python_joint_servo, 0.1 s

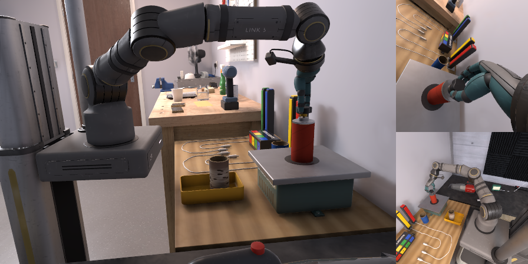R joints 52 64 73 63 -26 71 -68, 574 -60 243, 0 0 -100, 38 92 0, 30, tips 15 18 104, 18 60 105, 3 61 105. Torso joints 560. Base. Camera 334 -767 365, -4 97 -24, 100 2 -5
arm.servo_j([0.908, 1.123, 1.272, 1.098, -0.446, 1.243, -1.183])
arm.gripper.move(0.030)
arm.move_thumb(0.015, 0.018, 0.104)
arm.move_index(0.018, 0.060, 0.105)
arm.move_middle(0.003, 0.061, 0.105)
torso.move(0.560)
base.move(0.000, 0.000, 0.000)

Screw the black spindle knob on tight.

arm.servo_j([1.011, 1.002, 1.237, 1.323, -0.440, 0.972, -0.892])
arm.gripper.move(0.016)
arm.move_thumb(0.014, 0.034, 0.100)
arm.move_index(0.017, 0.051, 0.103)
arm.move_middle(0.004, 0.057, 0.104)
